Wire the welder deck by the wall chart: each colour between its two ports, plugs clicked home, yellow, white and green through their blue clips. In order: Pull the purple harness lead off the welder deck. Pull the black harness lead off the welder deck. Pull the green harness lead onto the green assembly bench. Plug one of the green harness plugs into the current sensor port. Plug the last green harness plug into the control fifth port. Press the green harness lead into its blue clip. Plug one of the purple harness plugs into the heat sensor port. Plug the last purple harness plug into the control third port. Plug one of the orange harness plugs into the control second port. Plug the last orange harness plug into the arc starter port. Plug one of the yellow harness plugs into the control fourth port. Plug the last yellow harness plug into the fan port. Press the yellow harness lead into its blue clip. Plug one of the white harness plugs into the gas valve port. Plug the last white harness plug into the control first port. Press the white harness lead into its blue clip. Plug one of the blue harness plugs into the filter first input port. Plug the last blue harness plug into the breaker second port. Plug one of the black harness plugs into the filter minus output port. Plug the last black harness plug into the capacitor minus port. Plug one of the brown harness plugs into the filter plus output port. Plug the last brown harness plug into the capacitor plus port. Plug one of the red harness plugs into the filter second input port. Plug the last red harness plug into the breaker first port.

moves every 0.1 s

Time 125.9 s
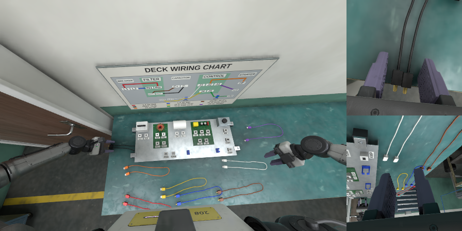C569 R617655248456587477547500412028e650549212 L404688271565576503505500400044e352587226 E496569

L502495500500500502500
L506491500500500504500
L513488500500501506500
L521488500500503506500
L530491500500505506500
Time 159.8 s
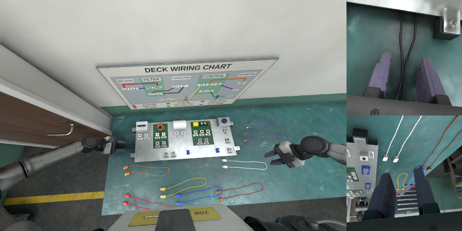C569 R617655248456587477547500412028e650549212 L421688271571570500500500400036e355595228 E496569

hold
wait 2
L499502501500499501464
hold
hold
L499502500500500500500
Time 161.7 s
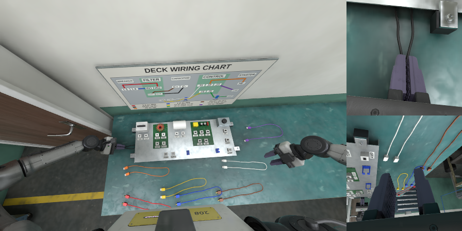C569 R617655249456587477547500412028e650549212 L420688270567574496494500400003e355593229 E496569

L498502491500508503500
hold
hold
L500501497
L500501497499502500500
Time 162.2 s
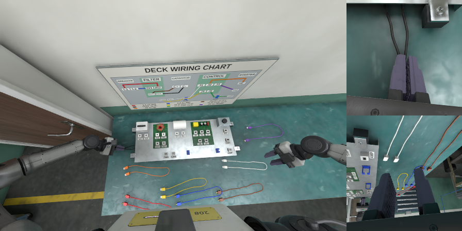C569 R617655249456587477547500412028e650549212 L420689268563577491485501401003e355592230 E496569

L498498496498508494500
L496495496497514488500
L495494497497519487500
L496494498497521490500
L502497497498515495500
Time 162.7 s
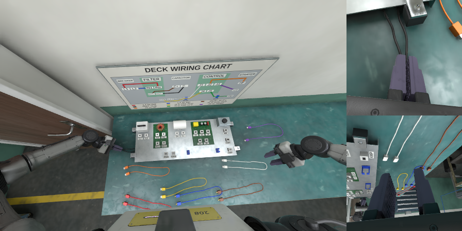C569 R617655248456587477547500412028e650549212 L418687266570567473464500407003e357596233 E496569

L507499496499507499500
L503501497501502502500
L498503501502500503500
L499506501503498507500
L504506500504497509500
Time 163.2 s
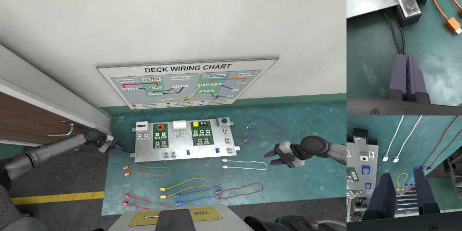C569 R617655248456587477547500412028e650549212 L419687265565568468455500410003e358596234 E496569

L505504499503497506500
Le500497503
L502501500500500500500
hold
hold
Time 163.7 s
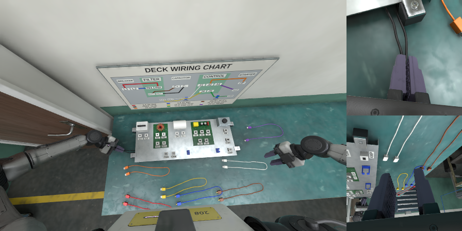C569 R617655248456587477547500412028e650549212 L420688265562573471457500409003e357594235 E496569

hold
L502500500500500500534
hold
hold
hold
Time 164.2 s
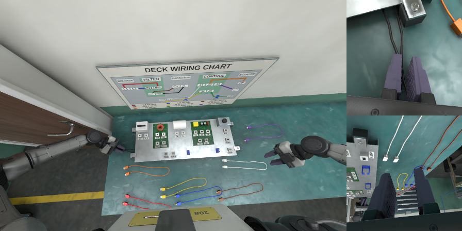C569 R617655248456587477547500412028e650549212 L420688265562573471457500410011e357594235 E496569

hold
hold
hold
hold
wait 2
L500500500500498500500
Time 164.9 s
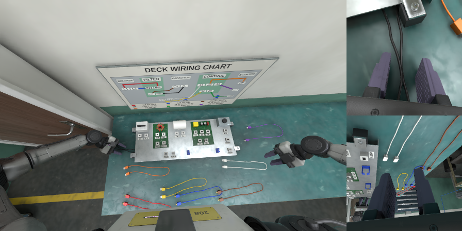C569 R617655248456587477547500412028e650549212 L420688265562573471457500409037e357594235 E496569

L501500501501490501500
L501500501501483502500
L500500500500487501500
L500500500500494500500
hold
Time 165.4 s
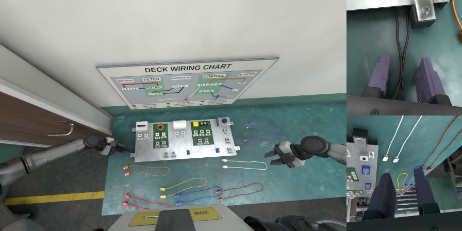C569 R617655248456587477547500412028e650549212 L420688266565574483474500403037e356593231 E496569

hold
L501501500502498508497
L503503501503496516500
L504503501504495520500
L504504501504495521500
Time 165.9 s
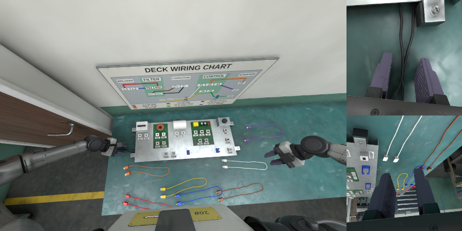C569 R617655248456587477547500412028e650549212 L421689266551585489479500402034e356590234 E496569

L504504500504495521500
L504505500503495520500
L503505501502496516500e506505512
Le504503508
L501503500501499502500
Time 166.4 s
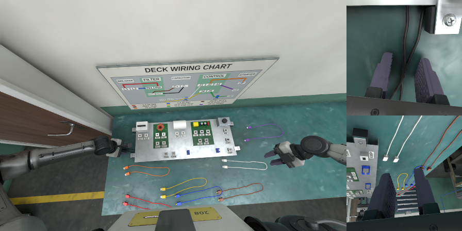C569 R617655248456587477547500412028e650549212 L422690266524597497486500401034e358590239 E496569

hold
hold
hold
L501502500500500499466
hold
hold
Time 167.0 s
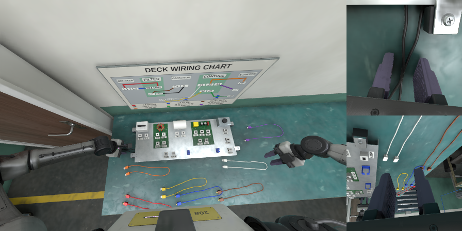C569 R617655248456587477547500412028e650549212 L422690266524597497486500401026e358590239 E496569

hold
hold
L502502503
hold
hold
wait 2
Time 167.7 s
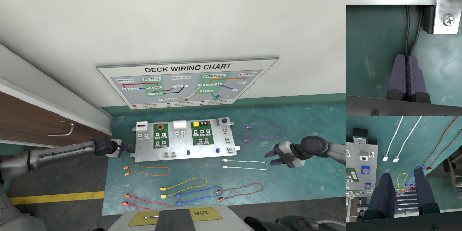C569 R617655248456587477547500412028e650549212 L422690266524597497486500401003e358590239 E496569

L502500502500500499500
L503497502500499498500
L503494501500498497500
L503493500499498496500
L505494501499497495500
